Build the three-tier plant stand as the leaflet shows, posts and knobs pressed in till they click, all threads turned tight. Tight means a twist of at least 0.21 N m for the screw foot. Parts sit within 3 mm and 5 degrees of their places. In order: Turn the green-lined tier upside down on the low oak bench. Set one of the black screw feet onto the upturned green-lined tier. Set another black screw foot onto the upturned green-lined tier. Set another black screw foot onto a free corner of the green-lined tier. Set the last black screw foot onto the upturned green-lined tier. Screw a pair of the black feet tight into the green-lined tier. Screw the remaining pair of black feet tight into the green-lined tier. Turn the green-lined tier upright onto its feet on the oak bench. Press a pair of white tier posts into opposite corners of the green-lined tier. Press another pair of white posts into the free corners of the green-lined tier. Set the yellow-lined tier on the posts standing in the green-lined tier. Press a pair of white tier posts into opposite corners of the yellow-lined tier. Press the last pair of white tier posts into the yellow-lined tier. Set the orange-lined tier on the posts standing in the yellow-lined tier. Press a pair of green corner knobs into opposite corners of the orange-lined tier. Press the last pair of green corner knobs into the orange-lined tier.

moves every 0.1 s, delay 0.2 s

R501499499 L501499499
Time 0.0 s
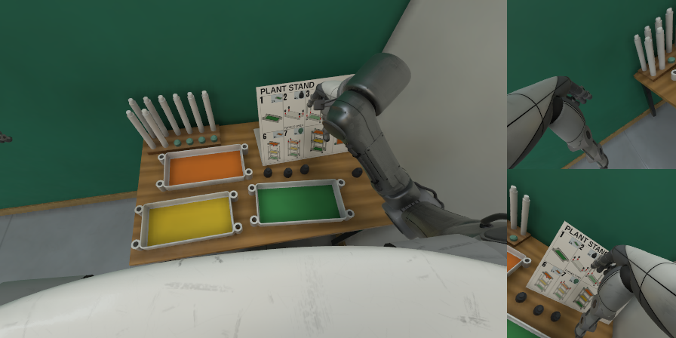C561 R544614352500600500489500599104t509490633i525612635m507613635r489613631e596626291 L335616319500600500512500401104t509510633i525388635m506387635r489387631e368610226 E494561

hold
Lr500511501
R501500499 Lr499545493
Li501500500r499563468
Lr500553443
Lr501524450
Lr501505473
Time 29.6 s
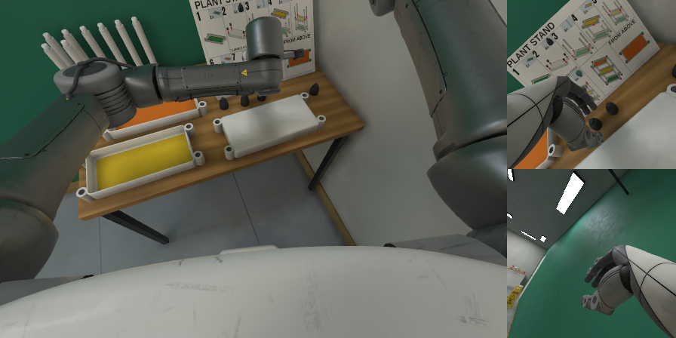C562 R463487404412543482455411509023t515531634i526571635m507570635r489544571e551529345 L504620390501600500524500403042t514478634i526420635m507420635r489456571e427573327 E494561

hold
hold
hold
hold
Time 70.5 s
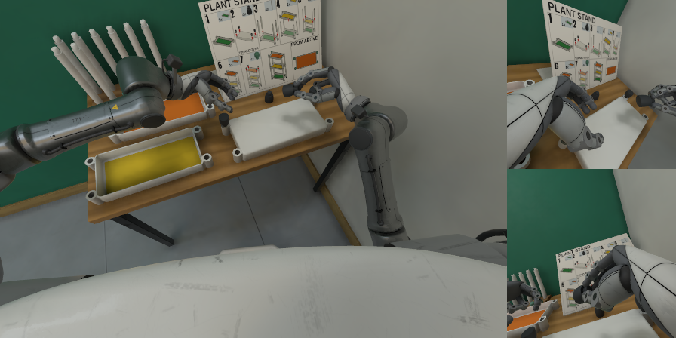C561 R530604369412537528510456589006t517538634i526561635m506559635r489547560e588640256 L484610365583553484493481402046t513481634i525419635m507418635r489456571e372586289 E494561

R489504484509491516500t500519493 L504495498495499481500
R488504486508492515500t500518493e524491499 L505496497495499481500
R485504489507493514500t500518493e495503500 L505496497495498481500
R481501492506495511500t500518493e476510501 L506496497496498482500
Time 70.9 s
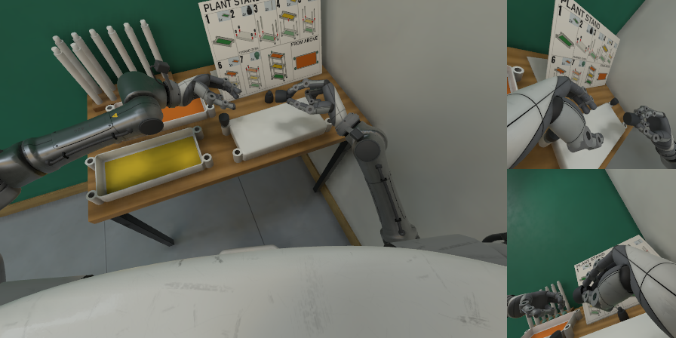C561 R525605362403513520510446584006t517538634i526561635m506560635r489547560e600636252 L485608365594528483489477403046t513481634i525419635m507418635r489456571e372592285 E494561

R479499496t500519494e479508505 L510496497496498484500
R484499499501498501500t499516495i498491497m500492496e489504507 L514497497497499489500
Rt499513496i498492497m500494497e497501506 L518499496498499494500
Rt499513496 L515499497
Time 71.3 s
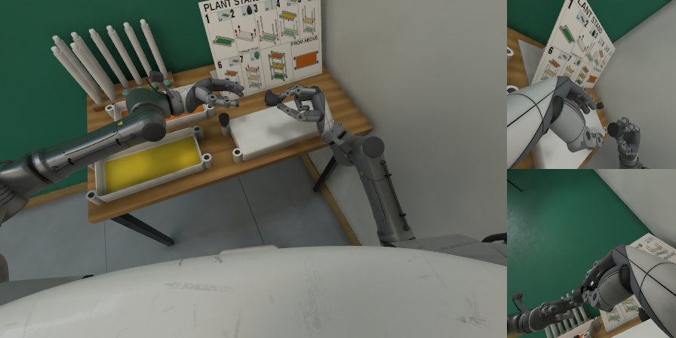C561 R517605360401500515513443581006t517538634i526561635m506559635r489547560e592639252 L489605364599504485486474404046t513481634i525419635m507418635r489456571e375598283 E494561

R500499499t499513496
Rt499513496 L502498499
Rt499514495i498493497
Rt499514495
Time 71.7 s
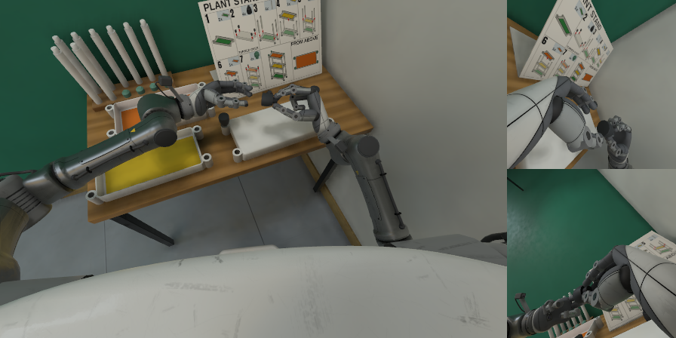C561 R516605360401500514512443581006t516538634i526561635m507560635r489547560e592639253 L494605363599501485486474405046t513481634i525419635m507418635r489456571e379603283 E494561

Rt499513495
Rt499513496
Rt499514496i499492497 L501500498
Rt499514496
